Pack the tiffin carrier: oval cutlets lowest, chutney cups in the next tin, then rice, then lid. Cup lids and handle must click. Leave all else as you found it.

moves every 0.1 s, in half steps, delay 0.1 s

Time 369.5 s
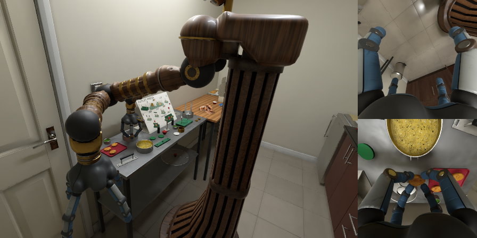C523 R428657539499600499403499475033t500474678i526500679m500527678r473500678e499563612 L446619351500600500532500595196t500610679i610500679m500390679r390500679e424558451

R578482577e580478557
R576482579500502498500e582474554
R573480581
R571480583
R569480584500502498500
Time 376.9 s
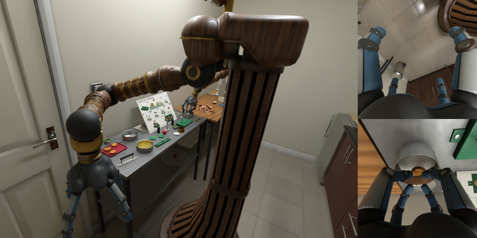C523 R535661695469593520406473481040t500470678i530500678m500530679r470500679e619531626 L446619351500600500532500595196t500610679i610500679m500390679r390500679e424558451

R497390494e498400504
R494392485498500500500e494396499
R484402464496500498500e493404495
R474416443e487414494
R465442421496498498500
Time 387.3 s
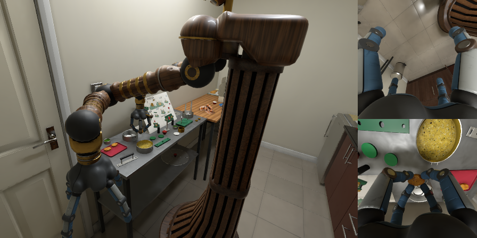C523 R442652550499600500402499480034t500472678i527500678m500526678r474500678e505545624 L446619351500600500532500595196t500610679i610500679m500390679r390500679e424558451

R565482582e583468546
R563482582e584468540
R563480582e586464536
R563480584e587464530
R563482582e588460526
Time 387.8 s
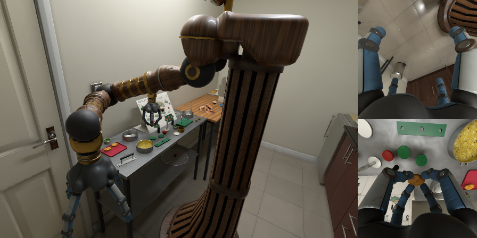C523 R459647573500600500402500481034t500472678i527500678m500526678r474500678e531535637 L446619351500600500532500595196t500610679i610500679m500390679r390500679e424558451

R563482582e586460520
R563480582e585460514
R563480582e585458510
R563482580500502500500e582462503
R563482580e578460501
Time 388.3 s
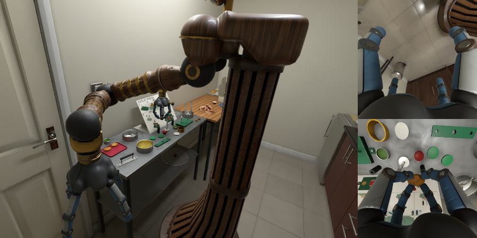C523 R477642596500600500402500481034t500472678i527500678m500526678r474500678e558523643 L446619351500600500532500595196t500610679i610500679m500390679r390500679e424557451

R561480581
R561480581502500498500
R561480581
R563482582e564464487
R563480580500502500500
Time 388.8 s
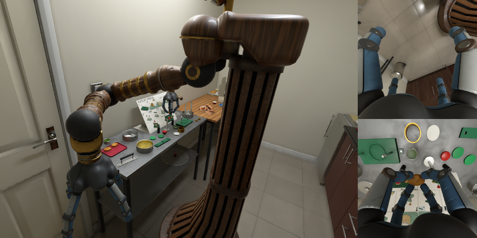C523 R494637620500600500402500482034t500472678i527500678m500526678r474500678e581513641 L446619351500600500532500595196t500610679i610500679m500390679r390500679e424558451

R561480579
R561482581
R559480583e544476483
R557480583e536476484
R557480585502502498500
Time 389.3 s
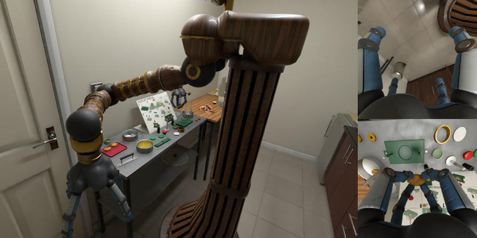C523 R512632646500600500402500482034t500472678i527500678m500526678r474500678e601504635 L446619351500600500532500595196t500610679i610500679m500390679r390500679e424558451

R555480587
R553480586e527500489
R550480588e519502492
R546480590e511502495
R546480590e504504498
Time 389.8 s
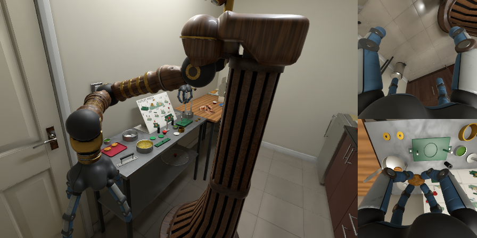C523 R526627669500600500401500483034t500472678i526500678m500526678r474500678e608503632 L446619351500600500532500595196t500610679i610500679m500390679r390500679e424558451

R544482588e500512502
R541490579e498518504
R535500564502502500500e493520505
R520512536e489518507
R507518511
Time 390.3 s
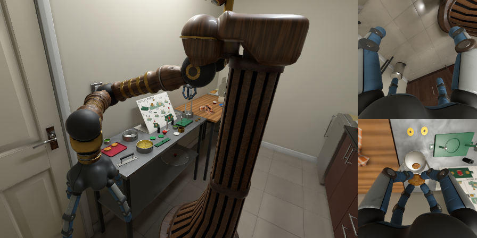C523 R538625693500600500401500484033t500472678i526500678m500525678r474500678e608508632 L446619351500600500532500595196t500610679i610500679m500390679r390500679e424558451

R502510500
R500502496
hold
hold
hold
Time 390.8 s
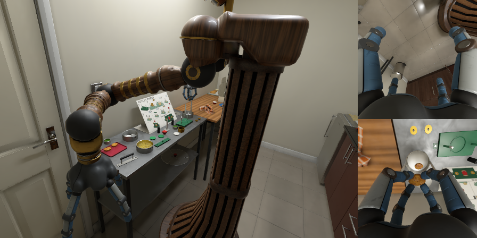C523 R538628694500600500401500484033t500472678i526500678m500525678r474500678e608509632 L446619351500600500532500595196t500610679i610500679m500390679r390500679e424558451

hold
R500498496
R499496494
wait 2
R502498498
hold
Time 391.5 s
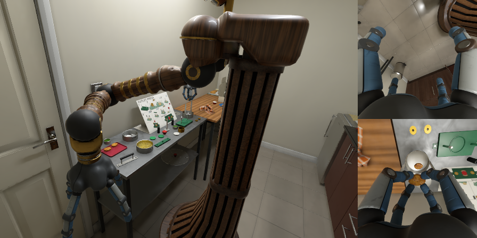C523 R537627693500600500401501484033t500472678i526500678m500525678r474500678e608509632 L446619351500600500532500595196t500610679i610500679m500390679r390500679e424558451

hold
hold
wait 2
R502510496496500496500
R505526494493500491500
R507548493490500485500
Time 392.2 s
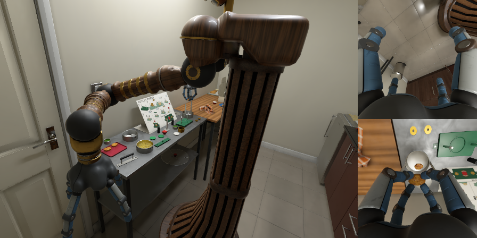C523 R538629693503600498401502484033t500472678i526500678m500525678r474500678e605511634 L446619351500600500532500595196t500610679i610500679m500390679r390500679e424558451

R509566493486500478500e428546530 Le502498504
R509576491483500474500e410556530 Le501498506
R507578493483498472500e405566525
R505578494485498474500e403578519
R502574496488500479500e416588509
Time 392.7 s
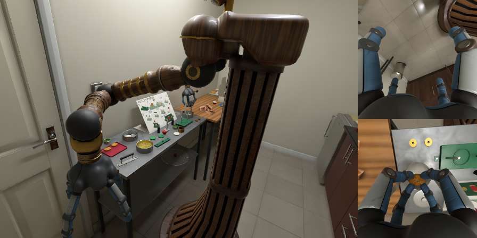C523 R540647692522596485403519482033t500472678i526500678m500525678r474500678e588523640 L446619351500600500532500595196t500610679i610500679m500390679r390500679e424558451

R502564496495500487500e450582498
R502554496
R502536496
R502520496
R502506498
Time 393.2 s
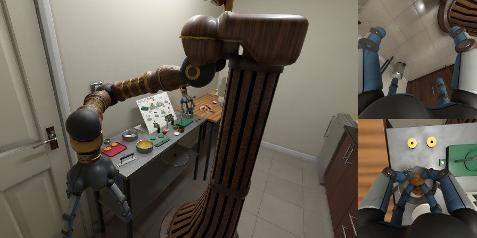C523 R541664691531593479406528481033t500472678i526500678m500525678r474500678e577541640 L446619351500600500532500595196t500610679i610500679m500390679r390500679e424558451

R500500498
hold
hold
hold
Ri499500500m500500499r501500500
Rt500499500i502500500m500503500r497500500
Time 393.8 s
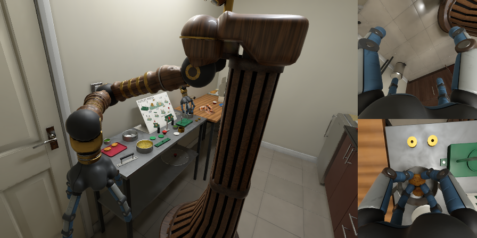C523 R541665691531593480406528481033t500472678i526500678m500525678r474500678e576542639 L446619351500600500532500595196t500610679i610500679m500390679r390500679e424558451

Rt500497501i504500501m500504501r496500501
Rm500504501r496500501
hold
Ri501500500
hold
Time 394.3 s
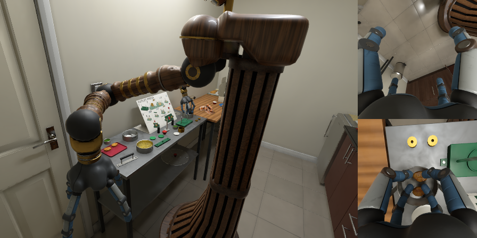C523 R541665691531593480406528481041t500470679i530500679m500530679r470500679e576542639 L446619351500600500532500595196t500610679i610500679m500390679r390500679e424558451

hold
R500478496
R500456496
R502426498e513452508
R502402498e517436508
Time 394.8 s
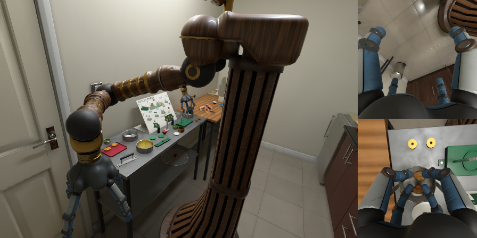C523 R541659691532593480406528481041t500470679i530500679m500530679r470500679e578539640 L446619351500600500532500595196t500610679i610500679m500390679r390500679e424558451

R499390494e522430504
R496392485e522430501
R485400470500502502500e524434499
R475412451500502504500e527438493
R464438429502502504500e519450494
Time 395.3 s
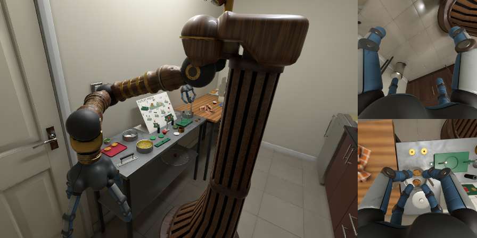C523 R537629685530594481405526481041t500470679i530500679m500530679r470500679e589514639 L446619351500600500532500595196t500610679i610500679m500390679r390500679e424558451

R454464412502502504500e511464495
R446484405e500480498
R446498405500502504500e494494501
R444506407502502504500e490502503
R444506409502502504500e479504506
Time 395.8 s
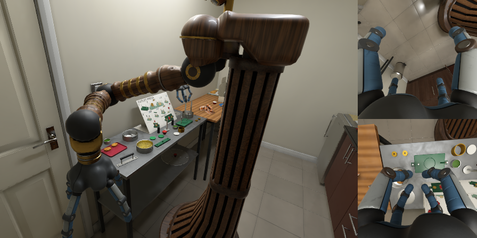C523 R525625663527595483404524483041t500470679i530500679m500530679r470500679e591508639 L446619351500600500532500595196t500610679i610500679m500390679r390500679e424558451

R442506409502502504500e473504507
R440504409502502504500e467506508
R438504410502502504500e461510510
R435506414501502506500e452514511
R433506416e450514510
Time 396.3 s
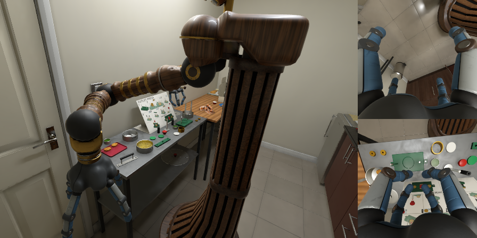C523 R507627639523596486403521485041t500470679i530500679m500530679r470500679e583508640 L446619351500600500532500595196t500610679i610500679m500390679r390500679e424558451

R433506416502502504500e443516510
R433504416502502504500e435516509
R433502416502500504500e433520506
R433506416501500506500e429520504
R433506416501502506500e427520502
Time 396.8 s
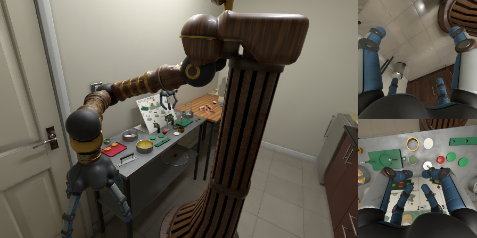C523 R486630613519597488402518487041t500470679i530500679m500530679r470500679e563513643 L446619351500600500532500595196t500610679i610500679m500390679r390500679e424558451

R433502418504502504500e420520499
R433506416502500504500e418524497
R433504416502500504500e415522490 Le502500504
R433506416504502504500e411520488
R433506416503502506500e411526482
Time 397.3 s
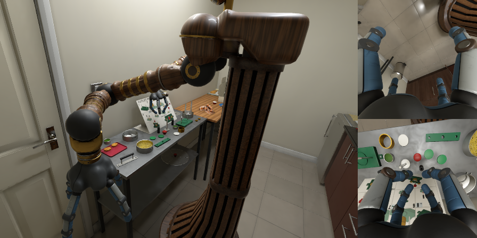C523 R469631593516598490402515488041t500470679i530500679m500530679r470500679e545517642 L446619351500600500532500595196t500610679i610500679m500390679r390500679e424557452

R433502418e412524478
R433504416502502504500e410524474
R433504416501502506500e409522468
R433506418503500506500e412522464
R433506418504500504500e410524458
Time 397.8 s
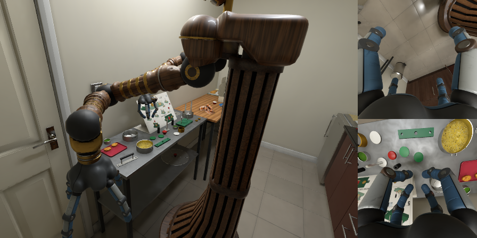C523 R447633568512599493401511490041t500470679i530500679m500530679r470500679e515524633 L446619351500600500532500595196t500610679i610500679m500390679r390500679e424558451

R433504418502502504500e413520454
R433504420501502506500e417518450
R430504422503502506500e418520444
R430506424e418520438
R428506423502500504500e423520435
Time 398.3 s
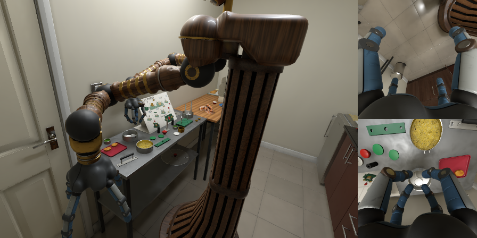C523 R429635548509599495401508492041t500470679i530500679m500530679r470500679e496527621 L446619351500600500532500595196t500610679i610500679m500390679r390500679e424558451

R426504425503500506500e424516429
R424504429503502506500e430516428
R423504431501502506500e436518426
R421504433501502506500e437514420
R421508433503500506500e443520417
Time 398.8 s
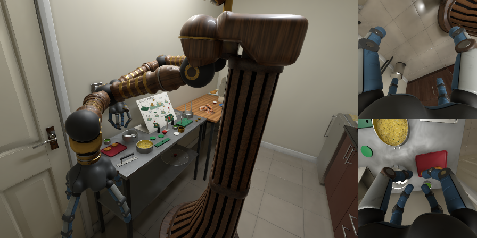C523 R407637527506600497400505494041t500470679i530500679m500530679r470500679e476532601 L446619351500600500532500595196t500610679i610500679m500390679r390500679e424558451

R427522437503500506500e447526414
R434540444501502506500e457532417
R454558463501502508500e469540432
R476568481
R493554495501500506500
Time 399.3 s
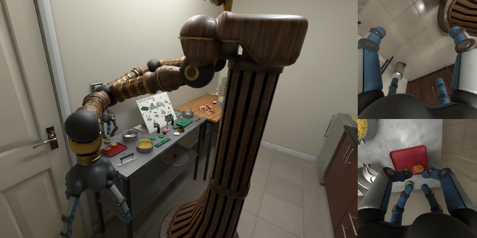C523 R390648512502600499400502495041t500470679i530500679m500530679r470500679e462539579 L446619351500600500532500595196t500610679i610500679m500390679r390500679e424558451

R502534502
R504514504
hold
R502498502
hold
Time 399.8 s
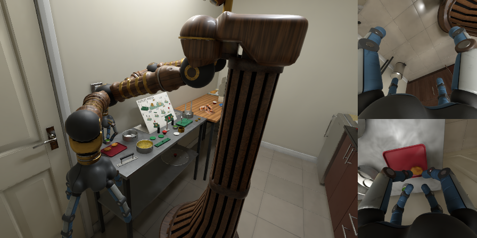C523 R389654512500600500400500495041t500470679i530500679m500530679r470500679e462544576 L446619351500600500532500595196t500610679i610500679m500390679r390500679e424558451

hold
hold
R504498502
R506498505
hold
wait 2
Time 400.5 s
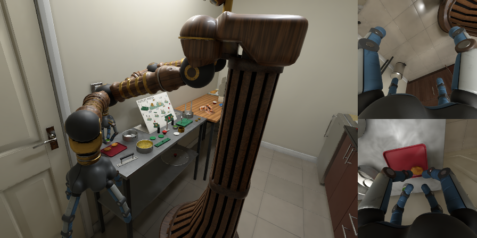C523 R389655513500600500400500495041t500470679i530500679m500530679r470500679e462544577 L446619351500600500532500595196t500610679i610500679m500390679r390500679e424558451

hold
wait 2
R502510502500498500500t500499500i502500500m500501500r498500500
R502526502500496500500
R502544502500494500500i501500500r499500500e499526478
R502556502500492500500m500501500e499532474
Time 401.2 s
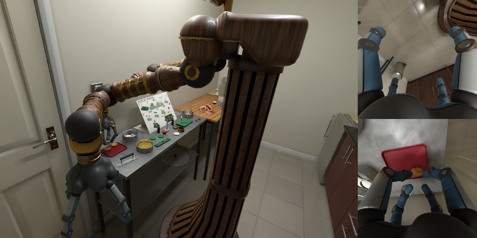C523 R389659513500600500400500493043t500469679i532500679m500531679r468500679e463546576 L446619351500600500532500595196t500610679i610500679m500390679r390500679e424558451

R502552502e501534476
R504540502500498502500
R504524502
R504516500
R506510499
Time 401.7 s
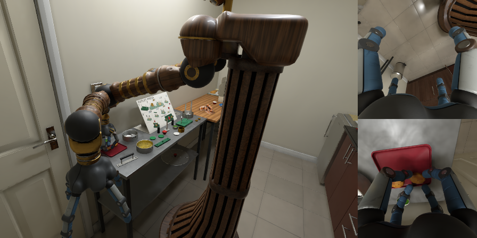C523 R389671513500600500401500489043t500469679i532500679m500532679r468500679e463554571 L446619351500600500532500595196t500610679i610500679m500390679r390500679e424558451

R511508495
R511506495
R510508497
hold
hold
